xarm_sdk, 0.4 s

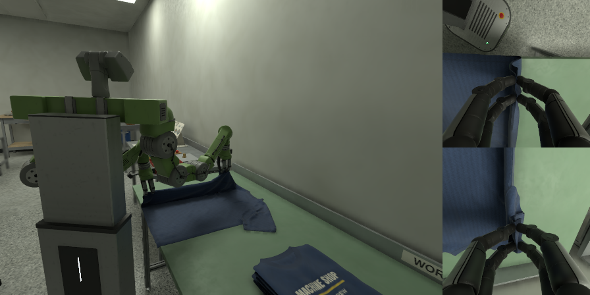R 578 -434 981, 23 3 -97, 78 59 20, 0, tips 19 -8 147, 18 7 147, -18 9 148, -18 -7 148. L 327 -46 915, 17 -4 -99, 82 56 11, 0, tips 19 6 147, 18 -8 147, -18 -8 147, -18 8 147. Base. Camera -813 -521 1435, 97 7 -22, 8 -100 3
right.set_servo_cartesian([578.5, -433.6, 980.8, 168.2, 6.5, 125.8])
right.set_gripper_position(0)
right.move_thumb(18.5, -7.7, 146.7)
right.move_index(18.4, 7.0, 147.3)
right.move_middle(-18.4, 8.6, 148.2)
right.move_ring(-18.4, -7.1, 147.7)
left.set_servo_cartesian([326.6, -46.0, 915.2, 173.4, 7.2, 123.5])
left.set_gripper_position(0)
left.move_thumb(19.0, 5.8, 147.0)
left.move_index(18.4, -8.2, 146.7)
left.move_middle(-18.4, -7.7, 146.9)
left.move_ring(-18.4, 8.3, 147.5)
base.move(0.0, 0.0, 0.0)

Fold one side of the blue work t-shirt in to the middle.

right.set_servo_cartesian([537.3, -461.5, 967.5, 168.7, 7.3, 133.8])
right.move_thumb(18.4, 27.9, 121.3)
right.move_index(18.4, -41.0, 105.7)
right.move_middle(-18.4, -42.6, 104.5)
right.move_ring(-18.4, 42.7, 105.1)
left.set_servo_cartesian([305.0, -60.9, 909.3, 173.2, 7.1, 123.5])
left.move_thumb(18.4, -29.7, 120.9)
left.move_index(18.4, 39.4, 107.2)
left.move_middle(-18.4, 39.3, 107.2)
left.move_ring(-18.4, -41.1, 105.8)
